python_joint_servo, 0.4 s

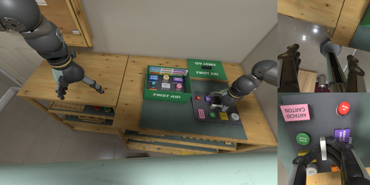R joints 74 78 -96 101 -67 -9 120, 435 -476 902, 5 -1 -100, 99 -14 5, 8, tips 0 -14 144, 23 12 147, 0 12 146, -23 12 146. L joints 132 45 -120 131 -72 23 -98, 409 209 1142, 0 0 -100, 0 -100 0, 126, tips 0 76 145, 23 -74 147, 0 -74 147, -23 -74 147. Torso joints 833. Base. Camera 125 -5 1547, 55 -2 -83, -5 -100 0
right.servo_j([1.291, 1.353, -1.675, 1.768, -1.163, -0.162, 2.099])
right.gripper.move(0.008)
right.move_thumb(0.000, -0.014, 0.144)
right.move_index(0.023, 0.012, 0.147)
right.move_middle(0.000, 0.012, 0.146)
right.move_ring(-0.023, 0.012, 0.146)
left.servo_j([2.310, 0.785, -2.094, 2.290, -1.259, 0.397, -1.709])
left.gripper.move(0.126)
left.move_thumb(0.000, 0.076, 0.145)
left.move_index(0.023, -0.074, 0.147)
left.move_middle(0.000, -0.074, 0.147)
left.move_ring(-0.023, -0.074, 0.147)
torso.move(0.833)
base.move(0.000, 0.000, 0.000)

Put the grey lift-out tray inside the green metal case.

right.servo_j([1.323, 1.376, -1.646, 1.805, -1.224, -0.151, 2.118])
right.gripper.move(0.000)
right.move_thumb(0.000, 0.017, 0.125)
right.move_index(0.023, -0.005, 0.138)
right.move_middle(0.000, -0.004, 0.138)
right.move_ring(-0.023, -0.006, 0.138)
left.servo_j([2.310, 0.787, -2.095, 2.292, -1.259, 0.396, -1.709])
